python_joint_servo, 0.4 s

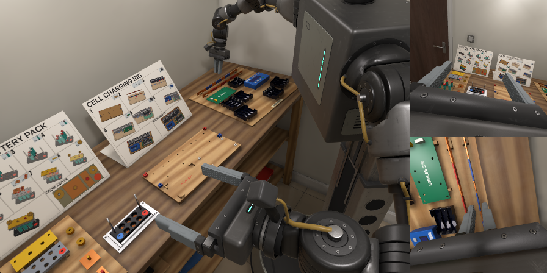R joints 86 76 -124 55 -50 32 -150, 384 -736 79, 15 17 -97, 74 -67 0, 16. L joints -3 45 55 138 -68 6 -97, 433 399 425, 85 -52 -7, -52 -85 -5, 110. Torso joints 855. Base. Camera 370 667 759, 7 -77 -63, -99 -1 -10
right.servo_j([1.494, 1.331, -2.168, 0.954, -0.867, 0.553, -2.615])
right.gripper.move(0.016)
left.servo_j([-0.050, 0.785, 0.967, 2.417, -1.189, 0.107, -1.686])
left.gripper.move(0.110)
torso.move(0.855)
base.move(0.000, 0.000, 0.000)

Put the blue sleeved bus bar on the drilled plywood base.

right.servo_j([1.354, 1.294, -2.137, 0.942, -0.734, 0.563, -2.529])
left.servo_j([-0.050, 0.784, 0.968, 2.417, -1.189, 0.107, -1.686])
